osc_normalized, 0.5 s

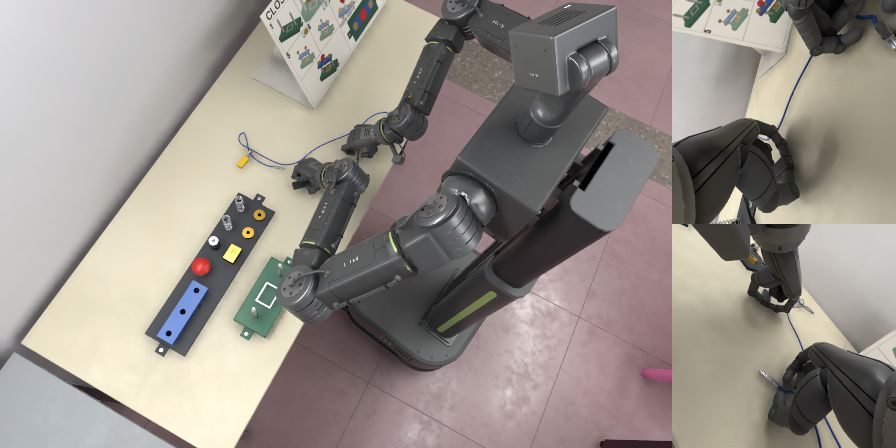R 361 14 -2, 0 0 -100, 87 49 0, 6, tips 15 26 90, 15 53 91, 5 37 62, -9 34 55, -18 33 50. L 417 168 2, 15 35 -92, -92 38 -1, 6, tips 14 -25 91, 20 -50 92, 5 -36 57, -8 -34 51, -18 -34 46. Base. Camera 80 643 1292, 15 -32 -94, -79 -60 8

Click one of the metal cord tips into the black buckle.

[0.000, 0.000, 0.000, 0.000, 0.000, 0.000, 0.99, 0.000, 0.032, 0.000, 0.003, -0.039, 0.000, 0.000, 0.000, 0.000, 0.000, 0.000, 0.000, 0.000, 0.000, 0.000, 0.000, 0.000, 0.000, 0.000, 0.000, 0.000, 1.00, 0.003, -0.012, -0.010, 0.002, 0.009, -0.011, 0.000, -0.007, -0.024, 0.001, -0.003, -0.015, -0.003, -0.007, -0.020, 0.000, 0.000, 0.000]
